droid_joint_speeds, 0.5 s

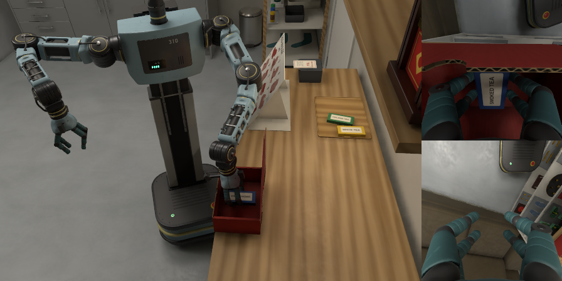R joints 59 109 -63 130 98 -75 -67, 332 -394 203, 9 9 -99, 0 100 9, 41, tips 18 -28 131, 19 29 131, -19 29 131, -19 -28 131. L joints 75 12 -101 52 77 -74 24, 583 136 22, 6 16 -98, -94 35 0, 50, tips 19 33 131, 19 -33 131, -19 -33 131, -19 33 131. Torso joints 751. Base. Camera 1394 -68 1033, -74 12 -66, 23 97 -8

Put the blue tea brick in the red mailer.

[0.00, 0.00, 0.00, 0.00, 0.00, 0.00, 0.00, 0.63, 0.000, 0.000, 0.000, 0.000, 0.000, 0.000, 0.000, 0.000, 0.000, 0.000, 0.000, 0.000, 0.00, 0.00, 0.00, 0.00, 0.00, 0.00, 0.00, 0.49, 0.000, 0.024, 0.003, 0.000, -0.033, 0.005, 0.000, -0.035, 0.005, 0.000, 0.035, 0.005, 0.000, 0.000, 0.000, 0.000]
